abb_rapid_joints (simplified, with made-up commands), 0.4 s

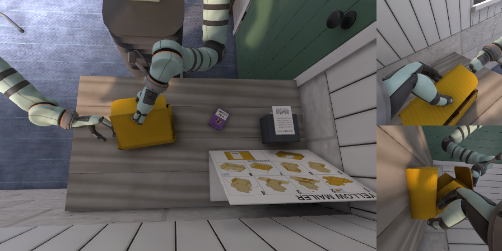R joints 75 57 -95 82 13 39 -7, 572 -111 833, 61 50 -61, -36 87 35, 34, tips 13 16 105, 15 64 105, 4 62 105. L joints 43 13 -22 114 62 -111 87, 499 2 929, -5 -46 -89, -100 10 0, 49, tips 13 -9 105, 18 -70 106, 3 -71 105. Torso joints 213. Base. Camera 671 124 1500, -20 7 -98, 1 100 7
T_ROB_R: MoveAbsJ [74.7,56.7,-95.3,81.6,12.9,38.8,-7.2], v10, fine, tool0;
T_ROB_R: g_MoveTo 34.2;
T_ROB_R: Set_thumb [12.7,16.2,104.6];
T_ROB_R: Set_index [15.4,63.9,104.8];
T_ROB_R: Set_middle [3.8,62.2,104.8];
T_ROB_L: MoveAbsJ [43.4,13.1,-21.5,114.4,61.6,-111.0,87.4], v10, fine, tool0;
T_ROB_L: g_MoveTo 49.0;
T_ROB_L: Set_thumb [12.9,-8.7,105.0];
T_ROB_L: Set_index [17.7,-70.0,105.5];
T_ROB_L: Set_middle [3.3,-70.7,105.3];
Set_torso [213.4];
Set_base [0.0,0.0,0.0];

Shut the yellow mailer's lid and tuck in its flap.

T_ROB_R: MoveAbsJ [74.9,56.2,-95.6,81.0,12.8,38.5,-7.0], v10, fine, tool0;
T_ROB_R: g_MoveTo 32.8;
T_ROB_R: Set_thumb [12.8,16.7,104.5];
T_ROB_R: Set_index [19.3,60.7,106.3];
T_ROB_R: Set_middle [3.9,62.3,104.8];
T_ROB_L: MoveAbsJ [38.0,15.0,-26.6,118.5,45.4,-97.0,79.0], v60, fine, tool0;
T_ROB_L: g_MoveTo 47.9;
T_ROB_L: Set_thumb [12.5,-8.8,104.9];
T_ROB_L: Set_index [17.7,-69.4,105.5];
T_ROB_L: Set_middle [3.3,-69.4,105.5];
